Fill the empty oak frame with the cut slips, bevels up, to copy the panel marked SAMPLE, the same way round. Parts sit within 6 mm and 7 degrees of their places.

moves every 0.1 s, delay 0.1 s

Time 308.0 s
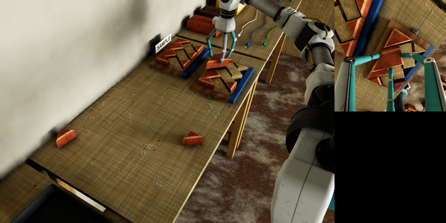C543 R560670522500600499586500450060t500458700i538523700m481512701e627614464

R499503499
R500504498
R501504498
R501504498
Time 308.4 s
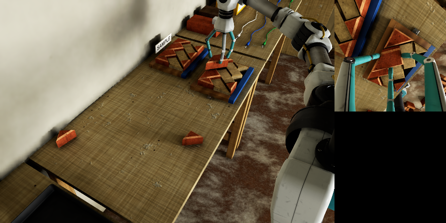C543 R560672522501600497586498450060t500458700i538523700m481512701e625614465

R501504498
R500504498
R500504498
R500505498
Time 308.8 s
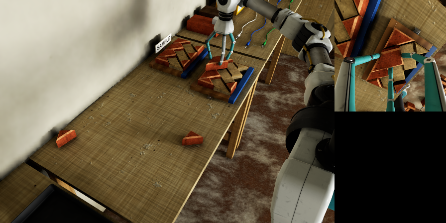C543 R560674522501600497586498450060t500458700i538523700m481512701e625615464

R500504498
R500504498
R500506498
R500498499
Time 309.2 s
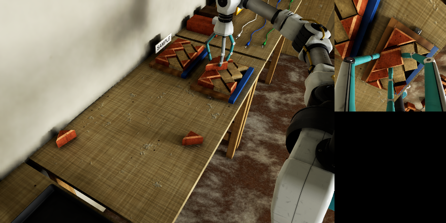C543 R560675523501600497586498449060t500458700i538523700m482512701e625615464

R501497498
hold
R501498498
hold
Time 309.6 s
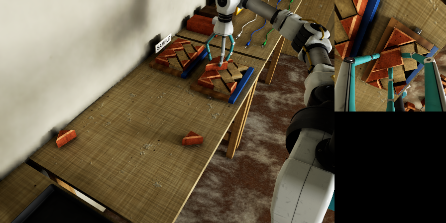C543 R560675523501600497586498450060t500457700i538523700m482512701e625615464

hold
R501496498
R501494498
R500493498
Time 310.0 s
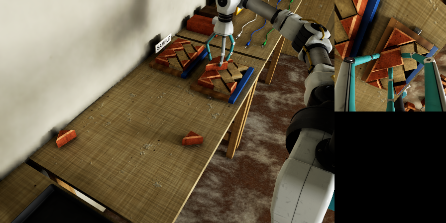C543 R560675523501600497586498450060t500458700i538523700m481512701e625615464

R500492498
hold
R500494498
hold
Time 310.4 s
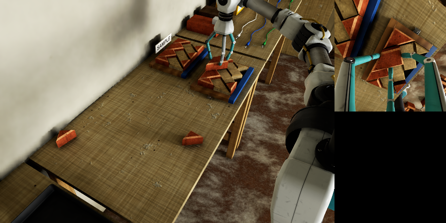C543 R560673523501600497586498450060t500458700i538523700m481512701e625615464

hold
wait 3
R500497498501500500500
R500497498502500500500
R500499498
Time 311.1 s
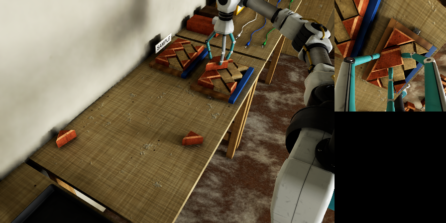C543 R560673523501600497586498450060t500458700i538523700m481512701e626615464

R500501498
R500503499
R500503499
R500503498
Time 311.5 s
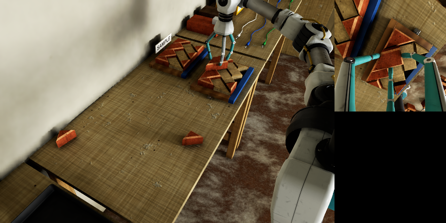C543 R560674523501600499586499450060t500458700i538523700m481512701e626615464

R500503498
R500505498
R500506498
R500497499
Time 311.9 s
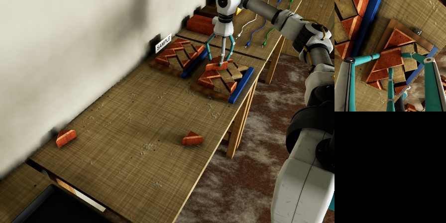C543 R560675523501600499586499450060t500458700i538523700m482512701e626615464

R501497498
hold
R501498498
hold
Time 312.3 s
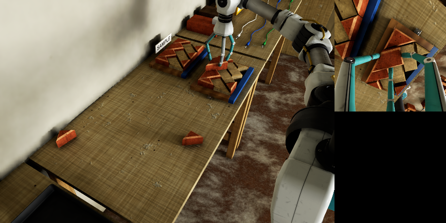C543 R560675523501600499586498450060t500458700i538523700m482512701e626615464

hold
R500496498
R500494498
R500493498
R500492498
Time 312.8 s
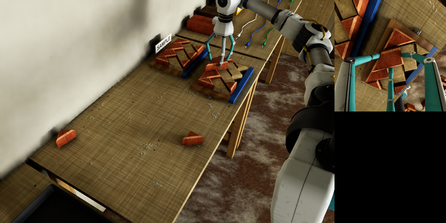C543 R560675523501600498586498450060t500458700i538523700m482513701e626615464

hold
R500494498
hold
hold
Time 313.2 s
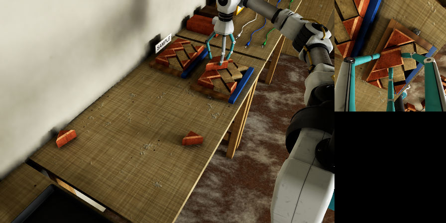C543 R560673523501600499586499450060t500458700i538523700m481513701e626615464

hold
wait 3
R500497498501501500500
R500499498
R501501498
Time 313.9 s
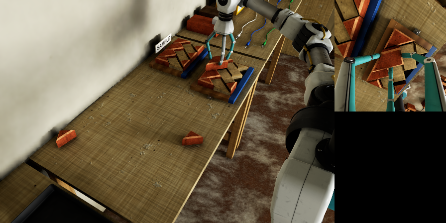C543 R560673523501600499586499449060t500458700i538523700m481513701e626615464

R501503498
R500503498
R500503498
R500503498
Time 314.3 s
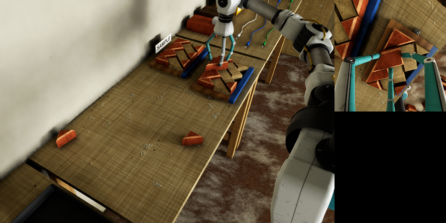C543 R560675523501600499586499449060t500458700i538523700m482513701e626615464

R500505498
R500506498
R500497499
hold
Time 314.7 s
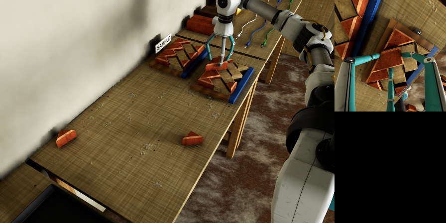C543 R560675523501600499586499449060t500458700i539522700m483512700e626616464

hold
R501498498
hold
hold
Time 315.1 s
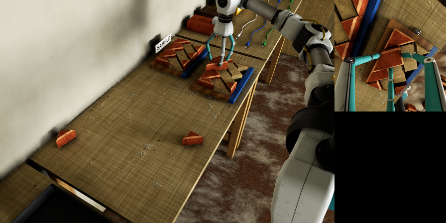C543 R560675523501600499586499449060t500458700i538523700m482513701e626616464

R500496498
R500495498
R500493498
R500492498
hold
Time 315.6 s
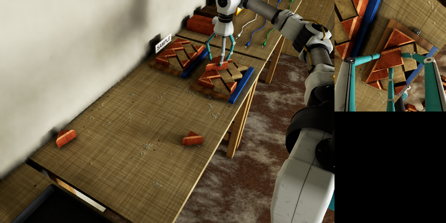C543 R560674523501600499586499449060t500458700i538523700m482513701e626615464

hold
hold
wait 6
R500498498501500501500
R500500498
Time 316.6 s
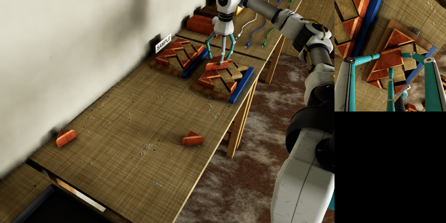C543 R560674523501600499586499449060t500458700i538523700m482513701e626615464

R500503498
R500504498
R500505498
R501505498
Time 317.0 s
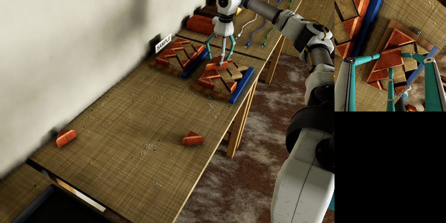C543 R560675523500600500586500449060t500458700i538523700m482513701e627616464

R501507498
R500498499
hold
hold
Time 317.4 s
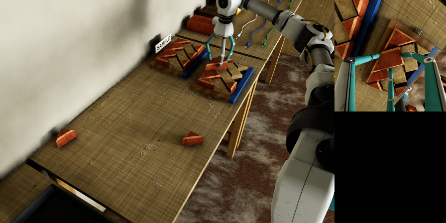C543 R560675523500600500586500449060t500458700i539522700m482512701e626616464

R501498498
hold
hold
hold
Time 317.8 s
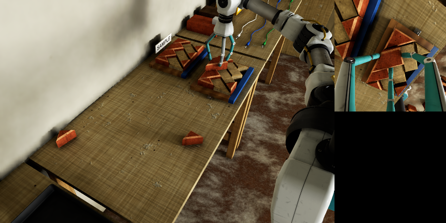C543 R560675523500600500586500449060t500458700i538523700m482513701e627616464

R501497498
R501495498
R501493498
R500492498
R500492498
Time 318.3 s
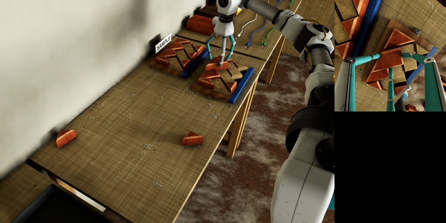C543 R560674523500600500586500449060t500458700i538523700m482513701e627615464

hold
hold
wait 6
R500498498
R500500498500501500500
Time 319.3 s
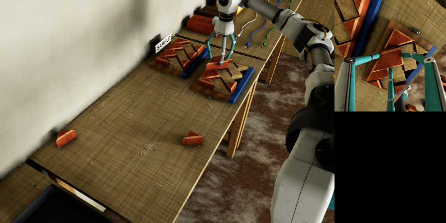C543 R560673523500600500586500449060t500458700i538523700m482513701e627615464

R500502498
R500504498
R500504498
R500504498
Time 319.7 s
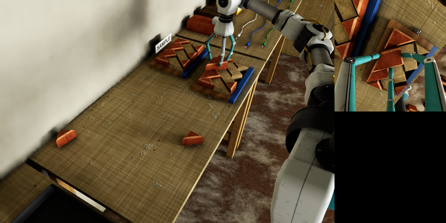C543 R560675523500600500585500448060t500458700i538523700m482513701e627616464

R500505498
R500507498
R500497499
hold
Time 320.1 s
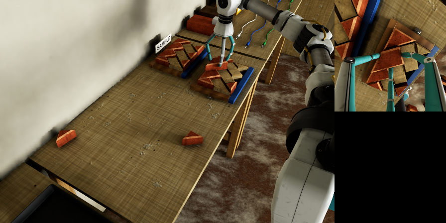C543 R560676523500600500585500448060t500457700i539522700m483512700e627616464

hold
R501498498
hold
hold
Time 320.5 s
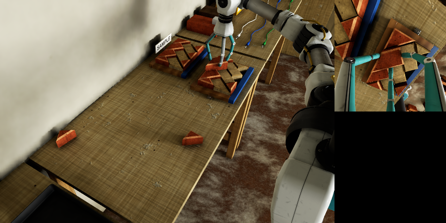C543 R560675523500600500586499448060t500458700i538523700m482513701e627616464

R500496498
R500494498
R500493498
R500492498
R500493498
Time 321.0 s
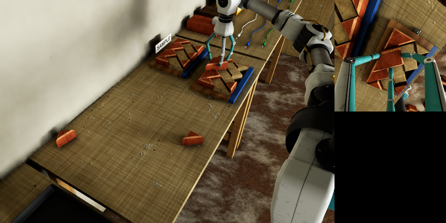C543 R560674523500600500585500448060t500458700i538523700m482513701e627616464

hold
R500496498
hold
hold
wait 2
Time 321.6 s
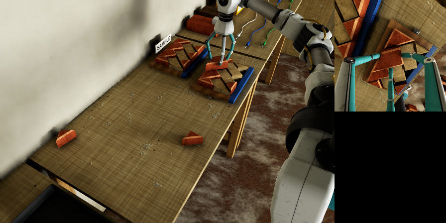C543 R560673523500600500585500448060t500458700i538523700m482513701e627615464

R500497498501500500500
R501497498502499500500
R501498498
R501500498
R501503498
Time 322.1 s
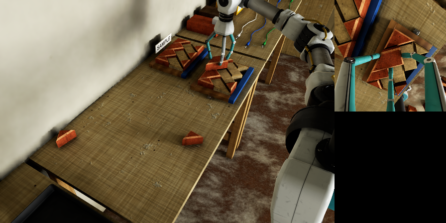C543 R560674523500600501586500449060t500458700i538523700m482513701e627615464

R501504498
R501504498
R500503498
R500505498
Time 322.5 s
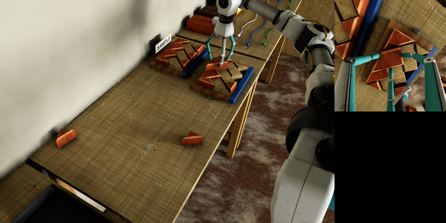C543 R560675523500600501586501449060t500458700i538523700m482513701e628616464

R500506498
R500497499
hold
R500497498
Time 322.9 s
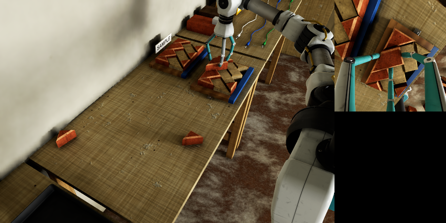C543 R560675523501600501586500449060t500458700i538523700m482513701e627616464

hold
R501498498
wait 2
R500496498
R500495498
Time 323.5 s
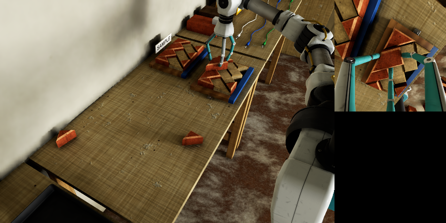C543 R560675523500600501586500449060t500458700i538523700m482513701e627616464

R500493498501500500500
R500492498
hold
hold
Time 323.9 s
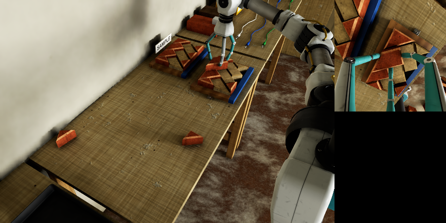C543 R560674523500600502586500449060t500458700i538523700m482513701e628616464

hold
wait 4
R500493498
R500489498
R500485498502500499500
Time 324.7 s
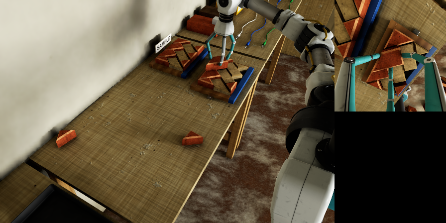C543 R560673523500600502586500449060t500458700i538523700m482513701e628615464

R501484497504500498500
R505484497508500496500
R511485498511500495500
R519487500513500493500
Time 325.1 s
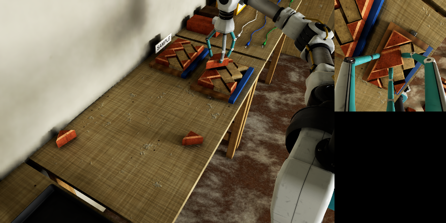C543 R561669523503600507586501449060t500458700i538523700m482513701e629614463

R524489502514500492500
R525492502515500492500
R524496501514500492500
R519500500511500494500
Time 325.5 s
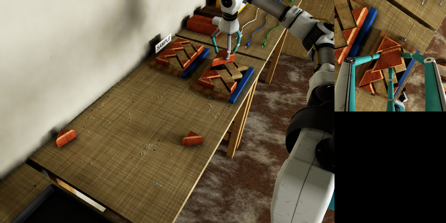C543 R569666525512596524586502449060t500458700i538523700m481513701e636613461

R514504499508500496500
R508507499504500498500
R504508499
R502508499
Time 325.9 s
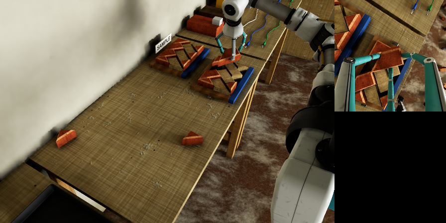C543 R574668526517593532586502449060t500458700i538523700m481513701e640614459

R500507498
R500504498
R500502498
hold
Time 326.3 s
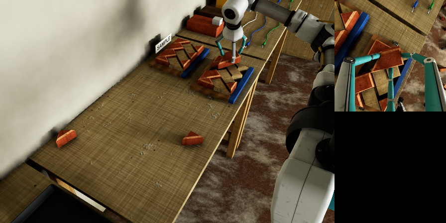C543 R574671526517593532586502449060t500458700i538523700m481513701e640614459

hold
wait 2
R500497498501500500500
hold
hold
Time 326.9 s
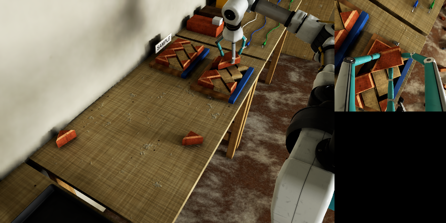C543 R575672526517593532586502449060t500458700i538523700m481513701e640614459

hold
R500498497
R500498495
R501498494501500500500
R501498493
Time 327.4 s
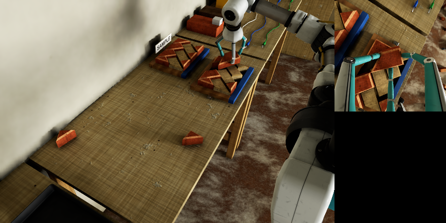C543 R574672526517593533586502449060t500458700i538523700m481513701e641614459

R502498493
R502498494
R501497494
R501497494
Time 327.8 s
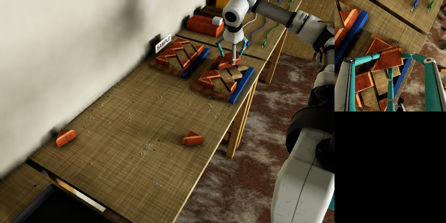C543 R575672524517593533586503449060t500458700i537524700m481512701e642614458

R501497494
R501497494
R501497495
hold
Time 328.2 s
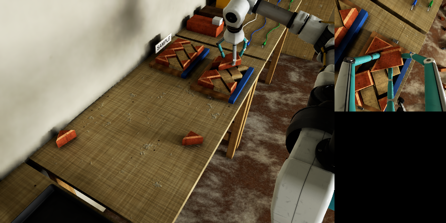C543 R575672523517593533586503449060t500458700i537524700m480512702e643614458

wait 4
R500497497
R500497496
R501497495
R501497495
